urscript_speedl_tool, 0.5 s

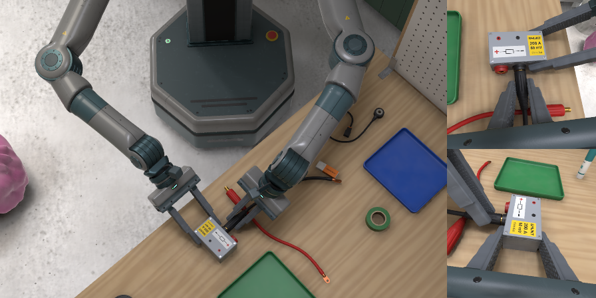R -57 1717 525, 56 57 -60, -73 0 -69, 60. L 20 1708 550, -48 85 -22, -68 -20 71, 21. Camera 1739, -1 92 40, 100 1 0

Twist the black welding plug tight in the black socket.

speedl(in_tool([0.000, 0.000, 0.000, 0.00, 0.00, 0.00]), a=5) # right
rq_move(156) # right
speedl(in_tool([-0.002, 0.011, 0.003, 0.96, 0.00, 0.55]), a=5) # left
rq_move(255) # left
